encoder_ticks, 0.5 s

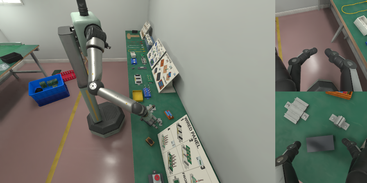R joints -33 47 44 71 -68 -7 109, 300 -667 62, 47 13 -87, 29 -96 1, 103, tips 0 -61 145, 23 102 129, 0 59 147, -23 99 132. L joints -43 -1 23 140 19 -60 105, 297 494 185, 47 53 -70, 75 -66 -1, 17, tips 0 18 145, 23 -103 129, 0 -17 147, -23 -103 129. Torso joints 893. Base. Camera -45 -1087 879, 34 63 -70, 90 -44 3
1674,2579,2552,2860,1273,1969,3287,103,0,-61,145,23,102,129,0,59,147,-23,99,132,1563,2041,2315,3643,2269,1363,3246,17,0,18,145,23,-103,129,0,-17,147,-23,-103,129,893,0,0,2048

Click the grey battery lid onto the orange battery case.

1645,2588,2567,2852,1247,1984,3272,103,0,-61,145,23,102,130,0,60,147,-23,103,128,1562,2042,2315,3643,2268,1363,3247,17,0,17,145,23,-102,130,0,-17,147,-23,-102,129,893,0,0,2048
